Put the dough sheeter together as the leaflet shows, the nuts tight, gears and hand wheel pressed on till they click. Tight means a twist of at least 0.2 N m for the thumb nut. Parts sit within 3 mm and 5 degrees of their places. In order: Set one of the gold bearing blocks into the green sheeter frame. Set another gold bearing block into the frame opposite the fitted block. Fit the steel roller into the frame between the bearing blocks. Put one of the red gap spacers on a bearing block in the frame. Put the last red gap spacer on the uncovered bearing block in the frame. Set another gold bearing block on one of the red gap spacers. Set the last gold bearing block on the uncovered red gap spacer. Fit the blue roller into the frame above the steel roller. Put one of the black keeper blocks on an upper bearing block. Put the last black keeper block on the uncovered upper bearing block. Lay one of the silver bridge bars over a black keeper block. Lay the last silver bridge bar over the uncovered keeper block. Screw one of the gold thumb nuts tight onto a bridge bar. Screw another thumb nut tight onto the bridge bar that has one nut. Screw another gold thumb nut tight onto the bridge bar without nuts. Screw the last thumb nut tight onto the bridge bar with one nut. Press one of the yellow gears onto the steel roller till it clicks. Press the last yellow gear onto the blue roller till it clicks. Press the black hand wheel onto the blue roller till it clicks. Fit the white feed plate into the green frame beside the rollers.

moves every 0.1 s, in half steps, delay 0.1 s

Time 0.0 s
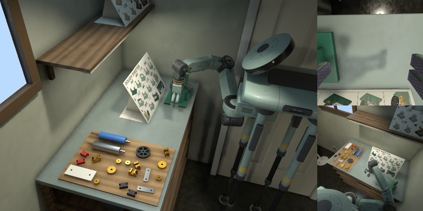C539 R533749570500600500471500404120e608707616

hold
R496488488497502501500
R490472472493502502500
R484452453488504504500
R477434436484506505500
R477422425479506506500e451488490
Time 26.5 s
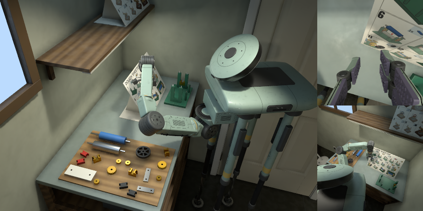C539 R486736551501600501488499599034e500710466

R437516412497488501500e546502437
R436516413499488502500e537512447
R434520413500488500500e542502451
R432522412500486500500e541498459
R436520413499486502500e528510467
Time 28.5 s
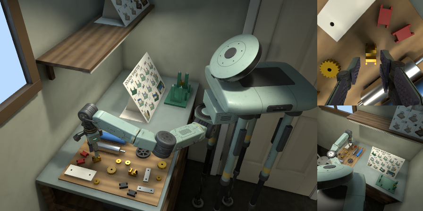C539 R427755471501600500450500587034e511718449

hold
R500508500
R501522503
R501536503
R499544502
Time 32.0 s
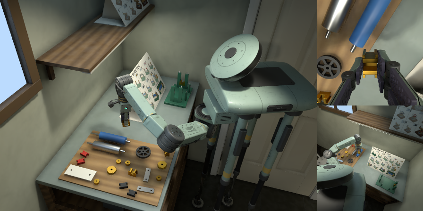C539 R463741515499600499475501597023e518708448

R576484588503516499500
R572484587503514499500
R574484588501514498500
R572486587501516498500e463490549
R572486587501516498500e450504555
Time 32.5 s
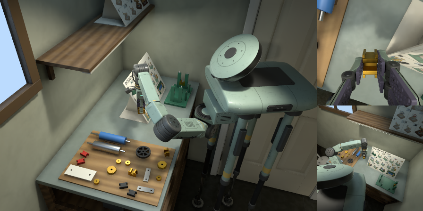C539 R482737539500600499489501599023e514701456

R572486587503516499500e456492561
R572484587502516501500e458490570
R572484587500516500500e455494580
R574484588501516498500e451500591
R574482588501516498500e457496597
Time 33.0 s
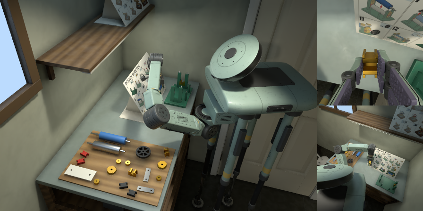C539 R502733562499600499504501600023e502699474

R571482585502516501500e463498604
R571482585502516501500e472498609
R572486587501516498500e485490609
R570488587501516498500e489498614
R569494584503516499500e495500610
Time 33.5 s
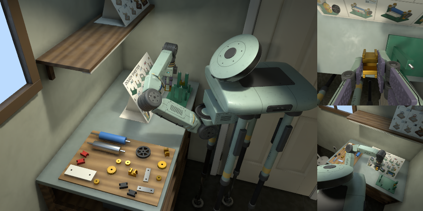C539 R521729586500600499519501598023e493697502

R563502576502516501500e500508601
R550506559502512501500e501516587
R535506541500508500500e501514559
R516502520e501506528
Re499502504
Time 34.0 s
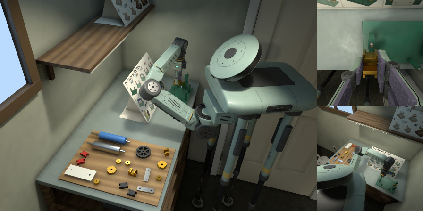C539 R534730602500600499529501596023e493699527

hold
R498500499
R500502500
R500516500
R501530498
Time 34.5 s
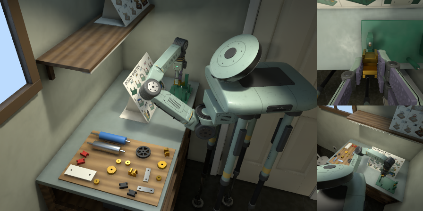C539 R534731602500600500529501596023e493700528

R500530500
R500524500
R500530500
R498546499
R498562499
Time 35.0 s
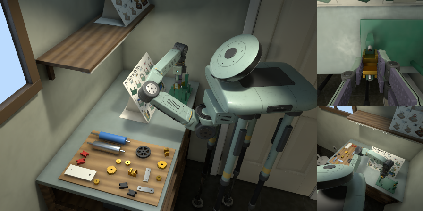C539 R535739602500600500529501596023e491702527

R498572499e482536498
R498570499
R498558499
R500538500
R500524500
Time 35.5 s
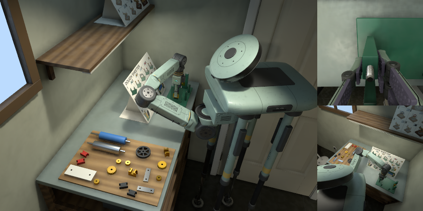C539 R535756602500600500529500596023e487711527

hold
R498502499
hold
hold
R500500500500500500510
R500500500500500500508
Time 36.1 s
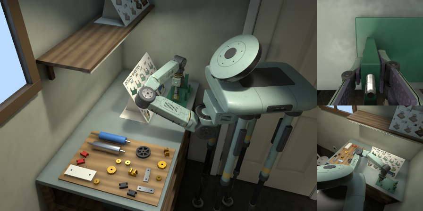C539 R535758602500600500529500596023e487711527

hold
hold
R500486500
R500464500
R500436500
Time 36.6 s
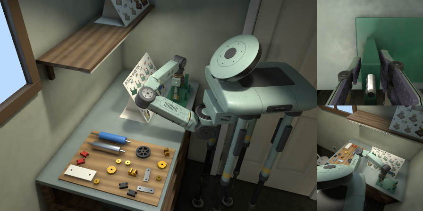C539 R534757602500600500529500596031e487711526

R500412500
R500402500e519462506
R499410497e518468508
R489428488
R475446473
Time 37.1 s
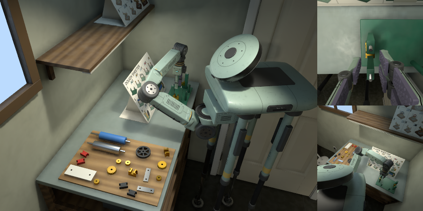C539 R534736602500600500529500596031e491702527

R459468453
R444486433
R434500419e477534418
R429510415e479540411
R428516417498498499525e494528399
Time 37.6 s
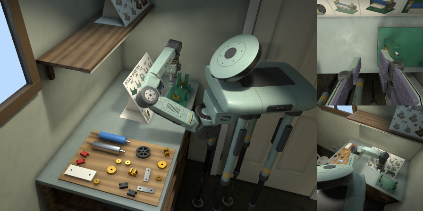C539 R523728587500600500529500596031e489704512

R428520417e511510386
R430522418e524502384
R432522418e530504390
R430522418e539502395
R428522419e538510405
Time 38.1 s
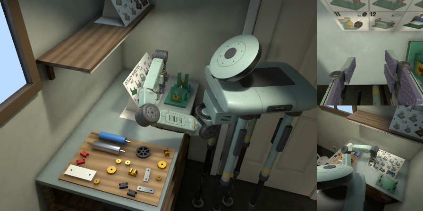C539 R503733563501600500528500596056e494708478

R428524419e542508413
R430524420e540512425
R428522419e547504429
R430524420e544508439
R427522421499498502500e545500446
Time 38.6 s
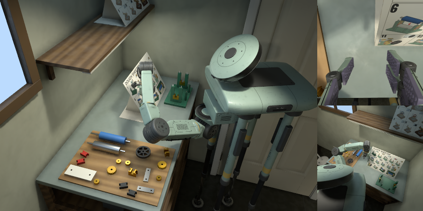C539 R486739543501600500528500596056e503711461

R425524420e537510453
R429522422e527516465
R427524421e529504470
R428524424e527500475
R427522423
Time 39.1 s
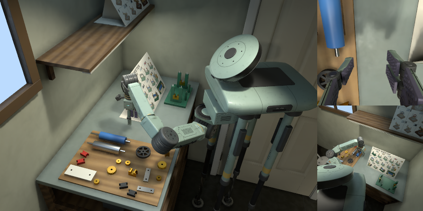C539 R466745521501600500528500596056e513713450

R425524422
R427524423
R428526425e502506494
R432524431499498502500e504492499
R442520441e499496502
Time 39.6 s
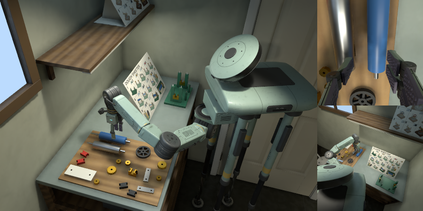C539 R447752500501600500528500596056e515717446

R458514456
R474508477
hold
R497500501
hold
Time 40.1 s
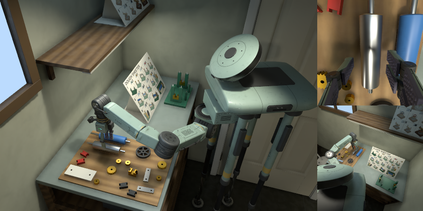C539 R438755490500600500527500596056e514717447

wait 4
R499500502
hold
hold
hold
R500516500
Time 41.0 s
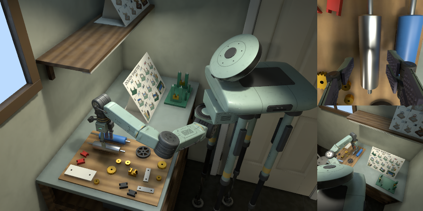C539 R437755490500600500527500596056e514717447

R501532498
R501542498
R501542498
R500538500
R500530500
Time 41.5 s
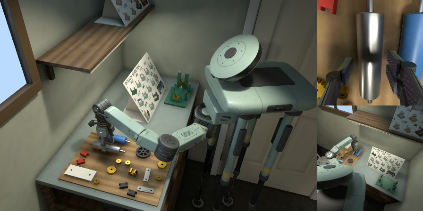C539 R438763490500600500527500596056e514720445

R500516500
hold
hold
R500500500500500500477
hold
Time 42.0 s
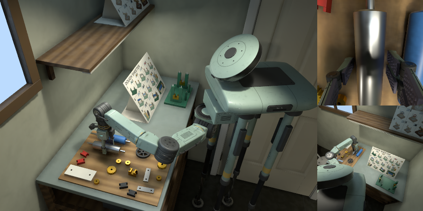C539 R438767490500600500527500596056e514722445

hold
hold
hold
hold
hold
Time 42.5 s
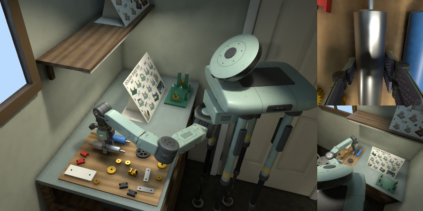C539 R438767490500600500527500596043e514722445

hold
hold
hold
R504476501
R511450506500502500500
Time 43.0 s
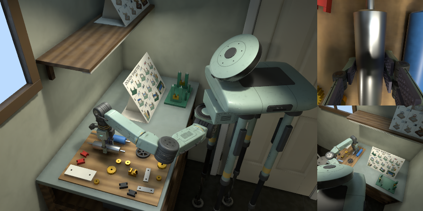C539 R438767490500600500527500596043e514722445

R525420515502506501500
R543402523500512500500
R563408533500520500500
R578426543500526500500
R587442548500530500500
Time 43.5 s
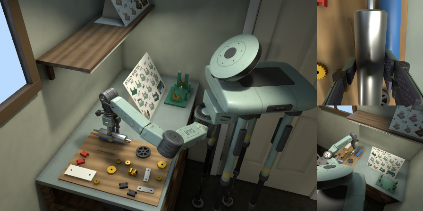C539 R448748496500600500538500593043e518713445

R588452552500532500500
R589456557501532498500
R587460561501530498500
R585462566501530498500
R582464569500530500500
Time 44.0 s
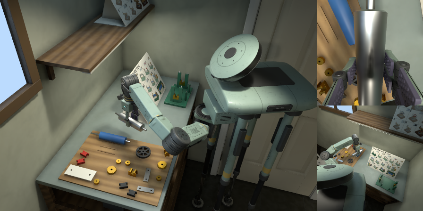C539 R471737511500600500562500578043e524708444

R580466575500530500500
R577472580501528498500
R572476587501530498500
R564482593501530498500
R555486596503528499500
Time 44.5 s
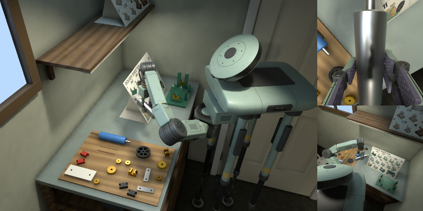C539 R491730532500600499581501558043e520701451

R551488599503528499500e441490571
R549488601502528501500e430500584
R548490604502528501500e437494593
R547490606500528500500e436500605
R547490606500528500500e442500611
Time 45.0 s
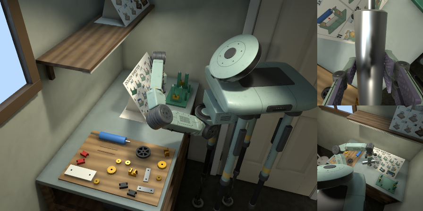C539 R504729559500600500593500536043e505697471

R546488604503526499500e448508618
R547488600503526499500e464504615
R549490601502528501500e479496613
R553494602502530501500e482506623
R556496597502530501500e490510619
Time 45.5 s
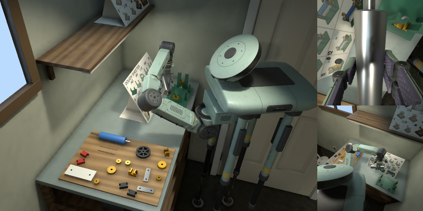C539 R517727586500600500599500511043e493697502

R559500595500528500500
R562502592502528501500
R565504591502530501500
R562506586503528499500
R560508581503526499500
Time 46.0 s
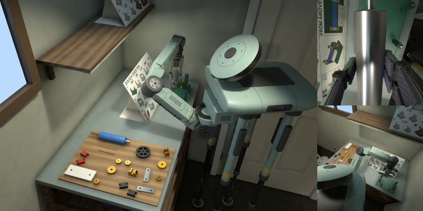C539 R533729611500600499599500483043e495697532

R546504559502520501500
R529500539502512501500
R513498519503506499500
hold
R498494499500500500500
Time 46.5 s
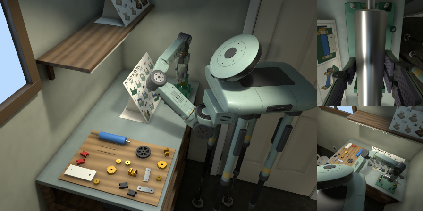C539 R542731623500600500596500471043e501698548

hold
R500498500
R500518500
R498540499
R498560499500498500500
